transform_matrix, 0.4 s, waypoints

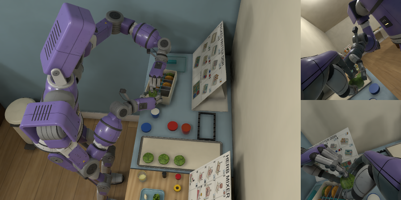R 380 157 159, 19 85 -49, 98 -22 1, 41, tips 15 17 125, 24 73 125, 6 74 125, -10 42 57. L 383 177 178, -11 -49 -87, 19 85 -50, 13, tips 15 -27 124, 15 -67 126, 6 -43 74, -10 -40 66. Base. Camera 512 -770 1395, -9 58 -81, 100 5 -8
right matrix: 0.102 0.976 0.194 0.380 0.476 -0.219 0.852 0.157 0.874 0.005 -0.486 0.159; gripper: 0.041; thumb: 0.015 0.017 0.125; index: 0.024 0.073 0.125; middle: 0.006 0.074 0.125; ring: -0.010 0.042 0.057
left matrix: -0.976 0.189 -0.108 0.383 0.218 0.847 -0.486 0.177 0.000 -0.498 -0.867 0.178; gripper: 0.013; thumb: 0.015 -0.027 0.124; index: 0.015 -0.067 0.126; middle: 0.006 -0.043 0.074; ring: -0.010 -0.040 0.066
base: 0.000 0.000 0.000

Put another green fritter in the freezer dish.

right matrix: 0.103 0.976 0.194 0.380 0.476 -0.219 0.852 0.157 0.873 0.005 -0.487 0.159; gripper: 0.027; thumb: 0.015 0.023 0.124; index: 0.023 0.071 0.125; middle: 0.006 0.070 0.124
left matrix: -0.976 0.189 -0.108 0.383 0.217 0.847 -0.486 0.177 -0.001 -0.498 -0.867 0.178; gripper: 0.001; thumb: 0.015 -0.034 0.124; index: 0.016 -0.057 0.126; ring: -0.010 -0.041 0.066
